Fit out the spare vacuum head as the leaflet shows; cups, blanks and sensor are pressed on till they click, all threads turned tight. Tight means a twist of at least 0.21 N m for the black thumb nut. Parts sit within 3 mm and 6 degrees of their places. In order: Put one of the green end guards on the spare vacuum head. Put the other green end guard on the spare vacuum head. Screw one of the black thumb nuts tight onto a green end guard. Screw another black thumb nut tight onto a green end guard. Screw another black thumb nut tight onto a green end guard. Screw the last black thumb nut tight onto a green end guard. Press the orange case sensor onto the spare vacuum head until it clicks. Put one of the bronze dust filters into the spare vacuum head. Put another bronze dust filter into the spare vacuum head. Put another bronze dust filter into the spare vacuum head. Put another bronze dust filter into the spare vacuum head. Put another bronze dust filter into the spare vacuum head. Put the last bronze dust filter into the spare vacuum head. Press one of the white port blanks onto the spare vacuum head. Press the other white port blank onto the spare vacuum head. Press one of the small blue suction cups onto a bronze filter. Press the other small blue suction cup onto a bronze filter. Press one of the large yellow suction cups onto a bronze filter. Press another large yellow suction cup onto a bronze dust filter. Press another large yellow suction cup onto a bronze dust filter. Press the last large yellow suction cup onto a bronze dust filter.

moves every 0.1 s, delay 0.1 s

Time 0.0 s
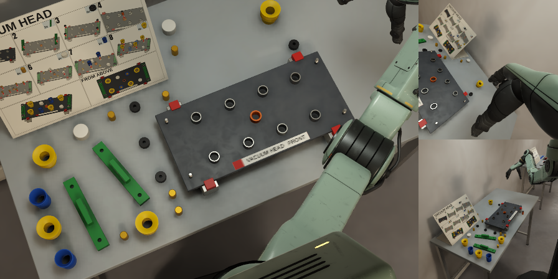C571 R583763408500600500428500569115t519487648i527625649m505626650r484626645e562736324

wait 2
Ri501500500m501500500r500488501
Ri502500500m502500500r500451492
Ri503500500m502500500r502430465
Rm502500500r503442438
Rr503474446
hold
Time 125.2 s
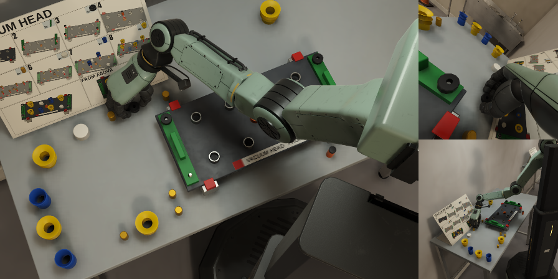C571 R452846392500600500410500456025t520534649i531578650m508577650r487549580e536760354

Rt499505500i500494500m500495500
Rt500502499i500498499m500499499
Rt500508497i499497498m500498498r500500499
Rt501513496i499496498m500496498r500500496
Rt501515496i499494498m500494498
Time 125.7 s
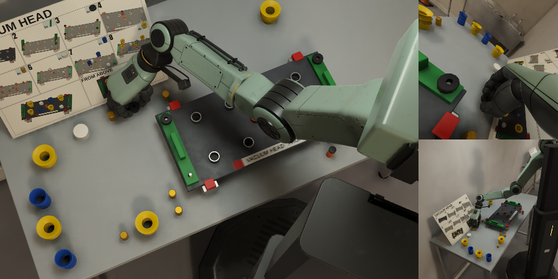C571 R452846392500600500410500456020t519536648i531576650m508575650r487549578e536760354

Rt501513497r500500496
Rr500500497
Rt502512497r500500497
R500498500500499500500r500500497
R501488499500497500500r500501497
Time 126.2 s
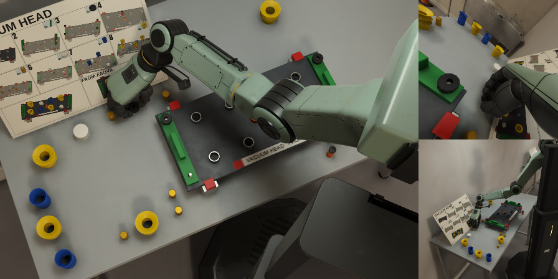C571 R453845392500600500410500456019t519537649i531575650m508575650r487549573e536760354

R501476497500495500500
R505466489500491500500r500501497
R509461480500488500500
R515464469499487500500
R519471461499486499500r500502498
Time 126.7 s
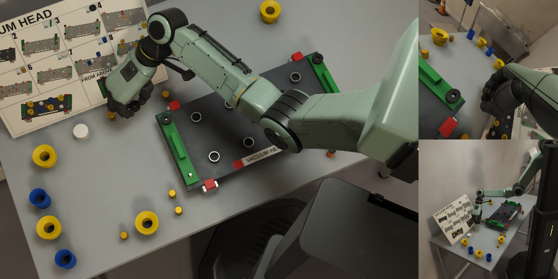C571 R456828384499600500419500441019t520537649i531575650m508575650r487550569e541764348

R523479457499485499500
R525484455499485499500
R528490454499486499500
R530494455499486499500
R533497457499485499500
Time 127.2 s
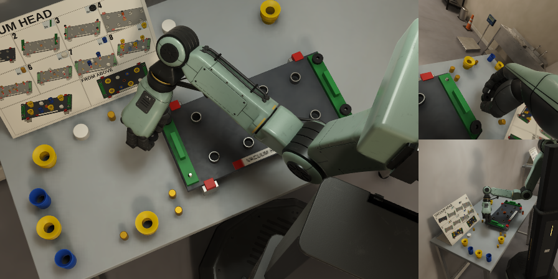C571 R470820359500600501438500421019t520537649i531575650m508575650r487552567e553771334

R536499460499486499500
R537504468499487499500
R535510478499488500500
R524514488499491500500
R513515495499495499500
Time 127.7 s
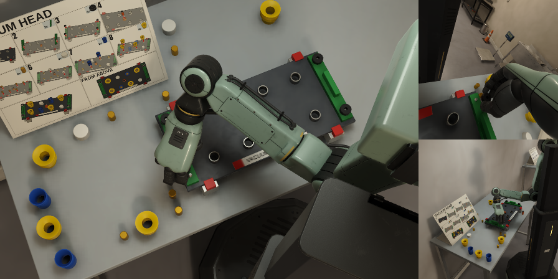C571 R488823344499600501458500409019t520537649i531575650m508575650r487552567e566774324

R504510499499497499500
R501504500499499499500
hold
hold
R500502499
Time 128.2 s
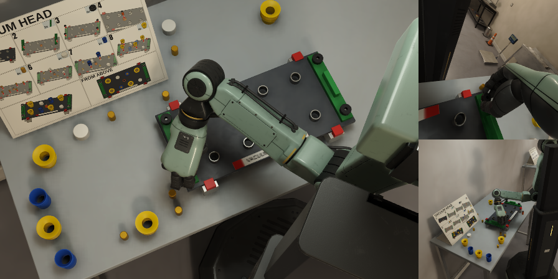C571 R489826344500600500460500409019t520537649i531575650m508575650r487552567e566774324

R499504500t503512497
R499505500
R500505500
R500504500
R500503500500503500500
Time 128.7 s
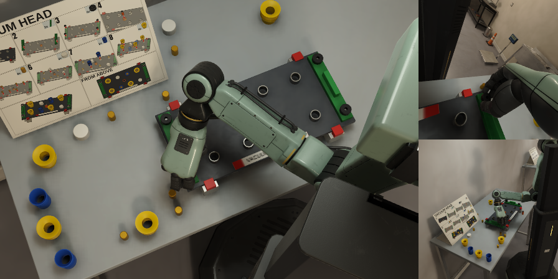C571 R489828343500600500460500408019t521537649i531576650m508575650r487552567e566774324

R501502500500519500500
R501501500501537500500
R501501500501544500500
R500501500500542501500
R500501500500527501500
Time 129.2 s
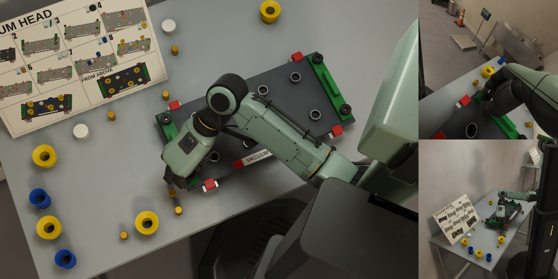C571 R489828343501600499415500448019t521537649i531575650m508574650r487552567e580774313

R500501500501510501500
hold
hold
R499499499t501507498i499497499m500497498
R498498498t500501500i500499500m500499500
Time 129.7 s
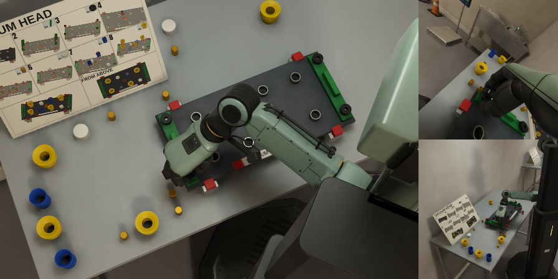C571 R489828343500600500410500456020t520536649i531575650m508574650r487552567e583774311

R493498496t500499500i500501500m500501500
R489498493
R491499490i500502500m500502500
R494499487t501507499i500502500m500502500
R494500485t503508498i500505500m500505500
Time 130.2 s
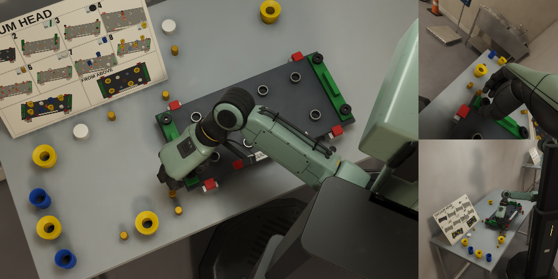C571 R486828340500600500410501456036t518522650i531577650m508576650r487552567e583774312

R492500485i500505500m500507500r500498505
R487500491t500513497r500496508
R484500500t498511497r500498509
R486499507t496508498r500499507
R490499511t494504499
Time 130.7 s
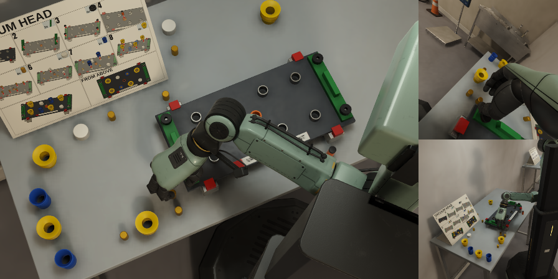C571 R481828336500600500410500456028t525536647i531582650m508583650r487549577e581774314

R494500513t492499500r500500503
R497500513t493495501
R502501512t494492502i500501500
R506501511t496490502
R511501506t499489503
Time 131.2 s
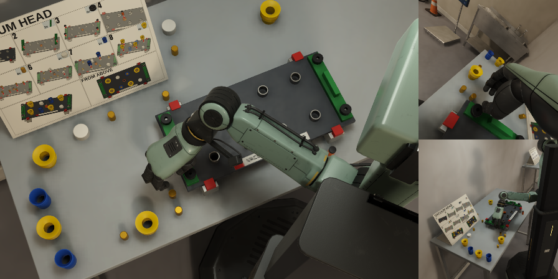C571 R480827343500600500410500456026t515538646i531583650m508583650r487549580e578774315

R513501500t501488503
R512501495t504489502
R510501491t507491502
R508501488t510495501
R505501487t512501501
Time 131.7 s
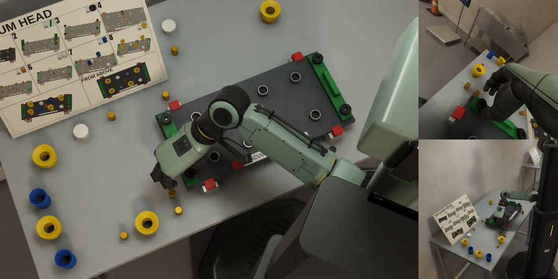C571 R485827341500600500411500455045t512519649i531583650m508583650r487549580e582774313

R501501486t512507500
R495500486t510511500
R489500492t505513499
R486500499t501513499
R488500505t498510498
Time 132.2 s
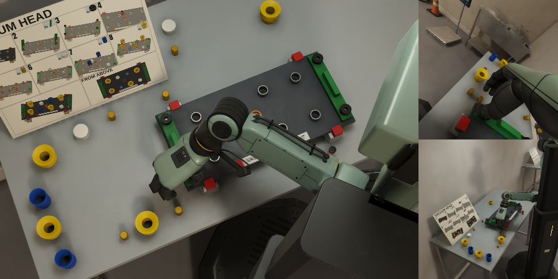C571 R482828336500600500410500456037t528527649i531583650m508583650r487549580e582774313

R491499510t495508499
R494500512t493503499
R496500513500500500500t491498500
R501501514t490494501
R506501512t491490502
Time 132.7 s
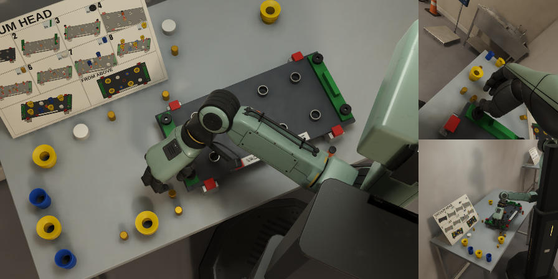C571 R479828341500600500410500456023t522541646i531583650m508583650r487549580e578774315

R511501507t493488502
R514501500t496486502
R513502495t500486502
R510502491t504489502
R508501489t508493502
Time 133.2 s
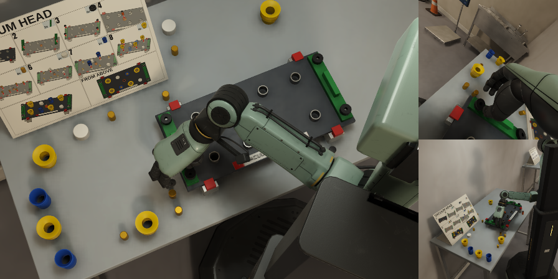C571 R484828342500600500410500456040t508524648i531583650m508583650r487549580e581774313

R506501487t512499501
R502501485t513505501
R496501486t512510500
R490500492t508514499
R486500499t504514499
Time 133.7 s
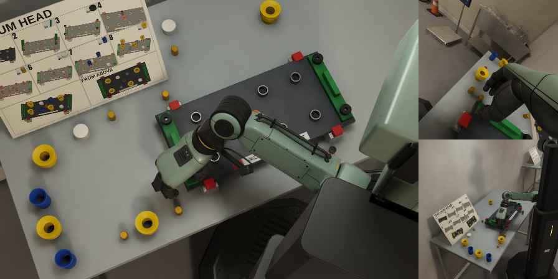C571 R484828336501600500410501456043t525521650i531583650m508583650r487549580e583774313

R487499505t500513498
R490499509t496510498
R493500512t494505499
R496500514t491500500
R502501514t489496501
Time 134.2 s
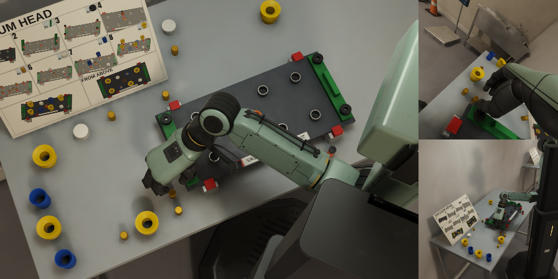C571 R479828340500600500410500456024t527540646i531583650m508583650r487549580e578774315

R507501512t489492502
R511501507t492488502
R514501500t496486503
R513501495t500486502
R510502491t504487502
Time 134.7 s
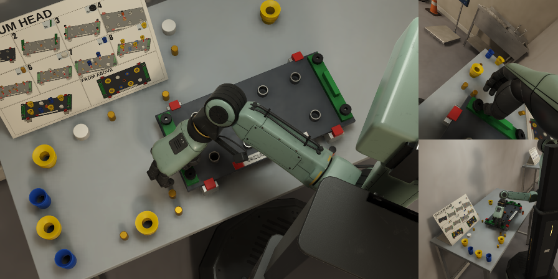C571 R483827343499600500410500456031t509532647i531583650m508583650r487549580e580774314

R509502488t509490502
R507502487t512496502
R502502485t515502502
R496501486t513508501
R490500492t509513499
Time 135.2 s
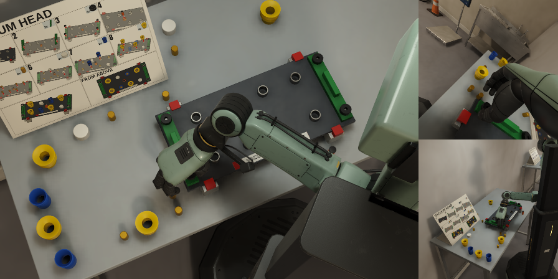C571 R485828337500600500410500456046t522518650i531583650m508583650r487549580e584774312

R486500499t504513499
R487500505t499511498
R491500509t496509499
R494500512t494506499
R496500514t492501500
